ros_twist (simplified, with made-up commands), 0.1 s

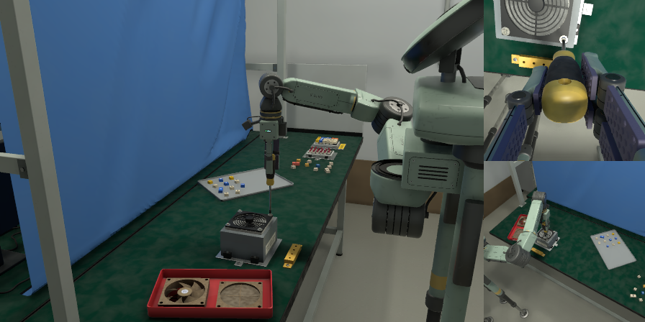R 599 -241 269, 0 0 -100, 11 -99 0, 30. Base. Camera 240 1002 712, 32 -89 -31, -94 -34 -2

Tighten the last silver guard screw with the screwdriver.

twist: {linear: {x: 0.000, y: 0.000, z: 0.000}, angular: {x: 0.01, y: 0.00, z: -2.20}}
gripper: {position: 0.021}
cmd_vel: {linear: {x: 0.000, y: 0.000}, angular: {z: 0.00}}
